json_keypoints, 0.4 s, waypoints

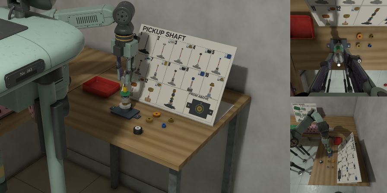R 600 -19 155, 0 0 -100, 0 -100 0, 30. Base. Camera -683 -969 953, 73 49 -48, 56 -83 1
{"arm": {"points": [599.9, -18.8, 275.3, 600.4, 5.8, 155.2, 600.4, -44.2, 155.3]}, "base": [0.0, 0.0, 0.000]}

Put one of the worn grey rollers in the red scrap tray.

{"arm": {"points": [607.9, 2.0, 348.3, 608.2, 11.7, 228.3, 608.3, -8.3, 228.3]}}
